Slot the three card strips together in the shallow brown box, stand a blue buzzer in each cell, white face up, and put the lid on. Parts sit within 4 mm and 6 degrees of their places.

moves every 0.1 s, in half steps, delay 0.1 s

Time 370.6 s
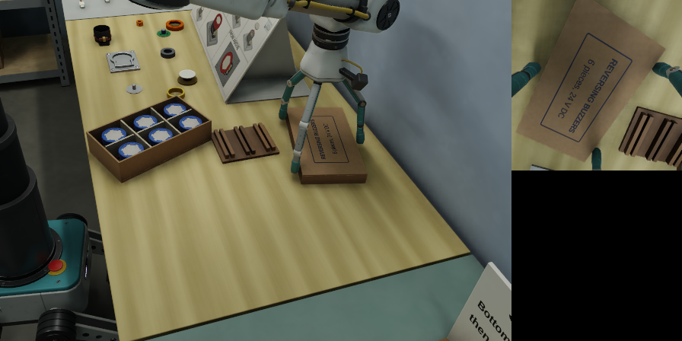C541 R535656443500600500400500490172t500408699i580546699m420546699e474552386

Rt500503500i498498500m503499500
Rt500509500i493496500m508496500
Rt500512500i490494500m511494500
Rt500512500i490494500m511494500
Rt500502501i499499501m502499501
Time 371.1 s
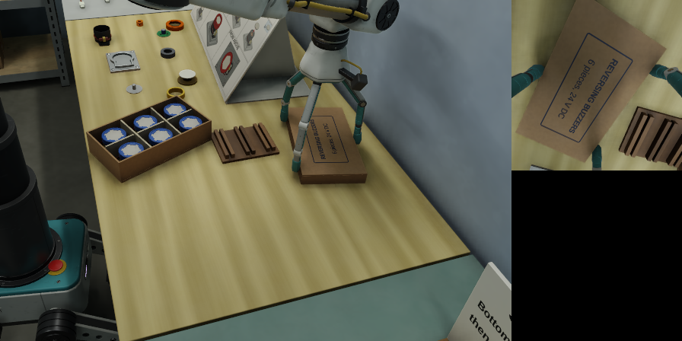C541 R535656443500600500400500490158t500415699i574543699m427543699e474552386

Rt500506502i493495503m506495503
Rt500510503i487491504m512491504
Rt500514502i483489503m516489503
R498496501i485490502
R499486503
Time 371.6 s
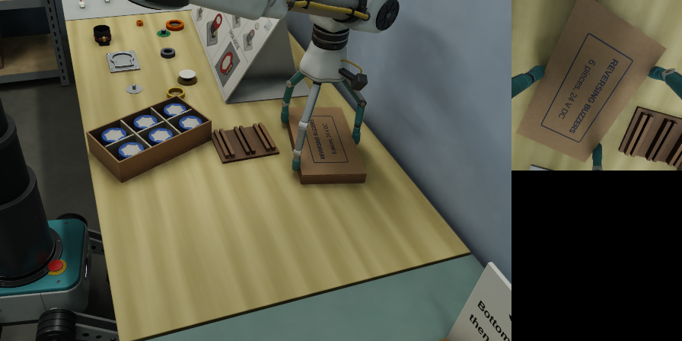C541 R535656443500600500400500490152t500417699i571542700m430542700e474552386

R499470503i488490502m513490502
R496440502
R491418500499504498500
R462418500500512500500
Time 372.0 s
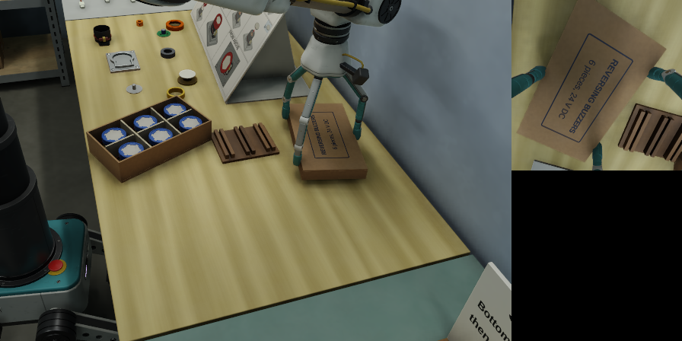C541 R535652443500600500400500490151t500417699i570542700m431541700e474550384

R428434500501524502500
R394460501502534504500m511490502
R375480499502542504500
R364492501502544504500
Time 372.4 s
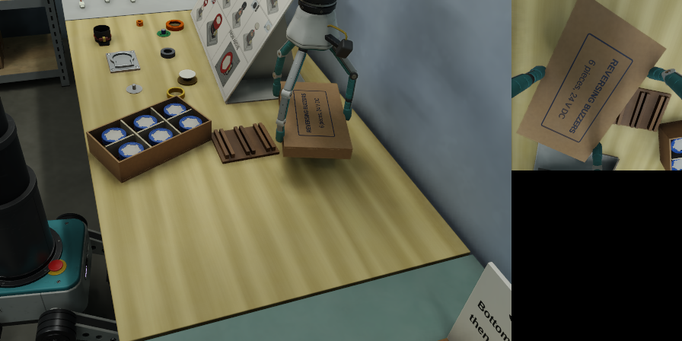C541 R525641443500600501400500502151t500417699i570542700m431541700e473544374

R361498500502546504500i489489502m511489502
R361498500502546504500e474498444
R361498500502546504500
R361498500502546504500
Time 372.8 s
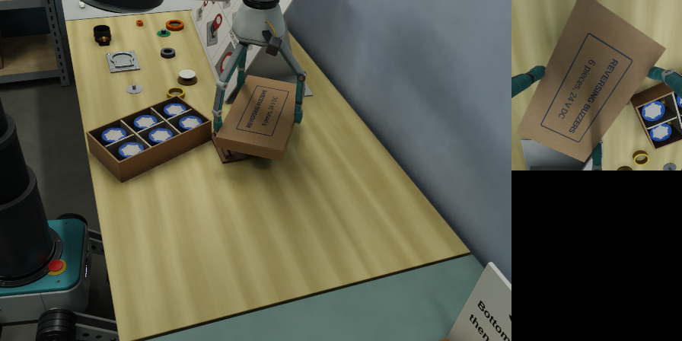C541 R502640443499600502404499528151t500417699i570541700m430540700e469543363

R362498502502546504500
R360498501502546504500
R361498500502546504500
R373498500502542504500e480514475
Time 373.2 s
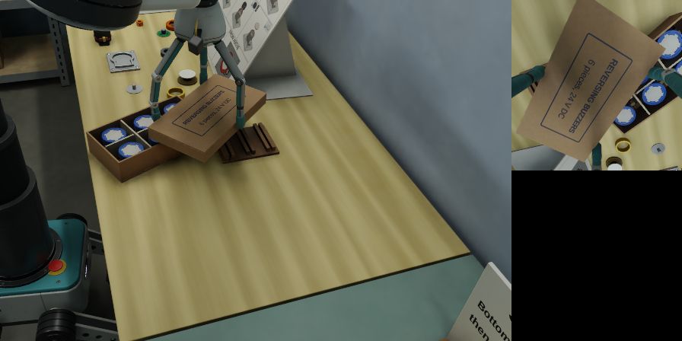C541 R479640443499600504415497553151t500417699i570541700m430540700e464545356

R389498501502538504500i490489503e483512482
R417502502501528502500
R444504501501518502500
R470504500
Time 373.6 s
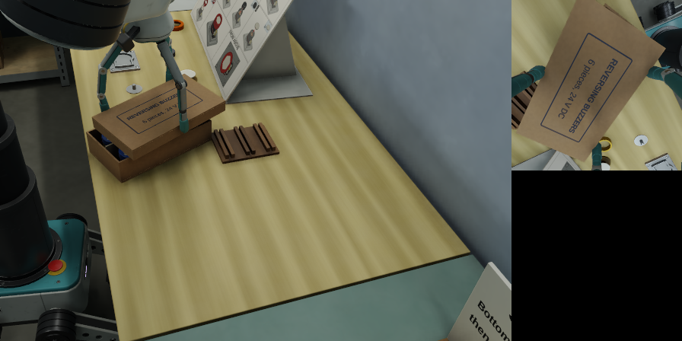C541 R459640443499600505430496571151t500417699i571541700m431540700e462547353

hold
Rt500514503m510489502
hold
hold
hold
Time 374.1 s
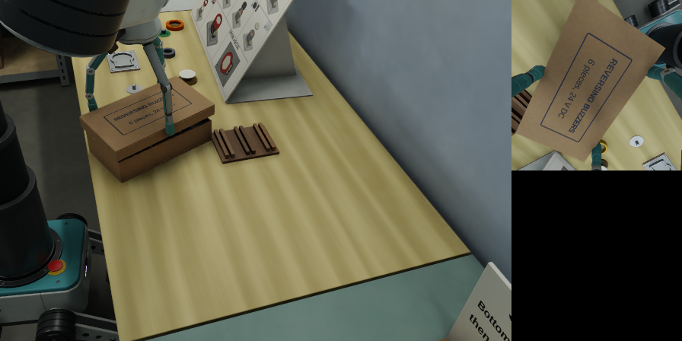C541 R456641443499600506432495573151t500416699i570540701m430540700e461548353

Ri491490502m509490502
hold
R499500503499500503500
hold
R499504503500500504500
R496506502
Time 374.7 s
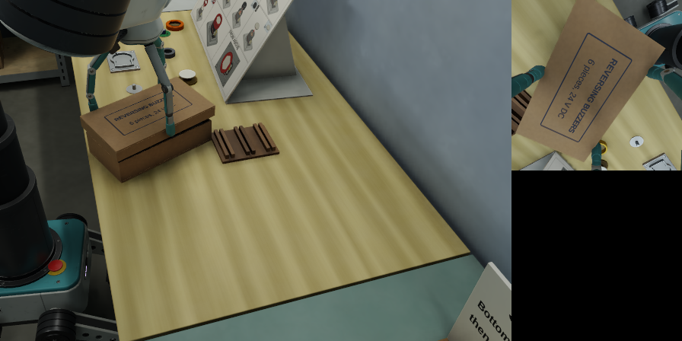C541 R456641443497600505432494573151t500416699i570540701m430540700e461548353

R496510502
R497510504
R498508505
R499504507
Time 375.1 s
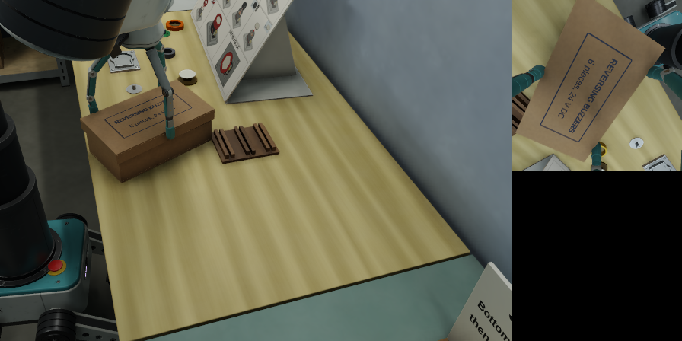C541 R456643443496600506432493573151t500416699i570540701m430540700e461549353

hold
R497502506497500499500t500515503i492489502m508490502
R497504506495500498500
R497506506494500497500
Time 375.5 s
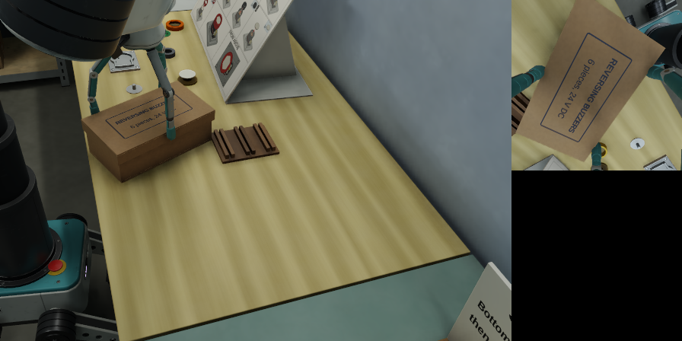C541 R456644444496600505432494573151t500416699i571540701m430540700e461550354

R497506506494500497500
R497508504495500498500
R497510504496500500500
R498512501
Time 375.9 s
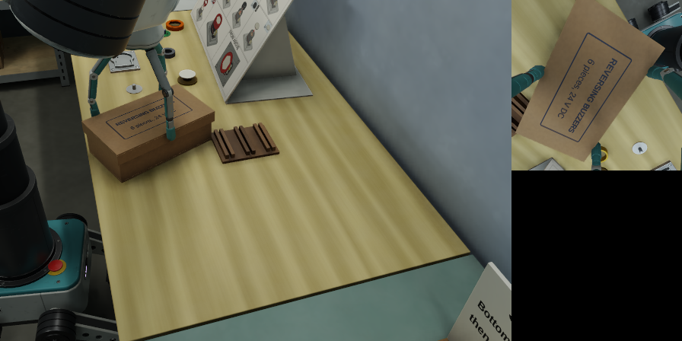C541 R456645444498600501432497574151t500416699i571540701m430540700e463551357

R498512501
R497512499
R497512499
R497512499
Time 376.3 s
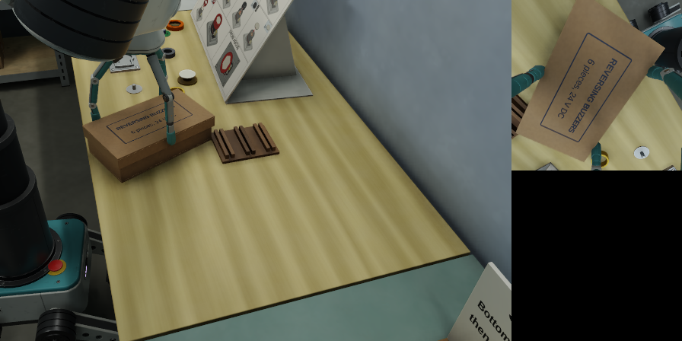C541 R456648444497600501432498574151t500416699i571540701m430540700e463552358

R498512501
R498510501
Ri493490502m508489502
hold
